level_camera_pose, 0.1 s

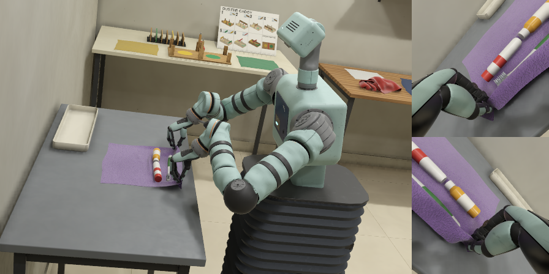R 12 779 1743, 0 100 0, -100 0 -9, 0, tips 13 29 105, 18 41 105, 5 40 106. L 37 777 1497, 0 100 0, 100 0 8, 0, tips 13 -31 105, 18 -42 105, 4 -39 106. Base. Camera 811, 6 38 92, 99 -16 0
R503695686500600500400500491000t500500500i500500500m500500500 L509694624500600500600500508000t500500500i500500500m500500500 B500500500

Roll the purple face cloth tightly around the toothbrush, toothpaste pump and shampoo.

Rt503530486i497482491m500489493 Lt503471486i497519490m500510494
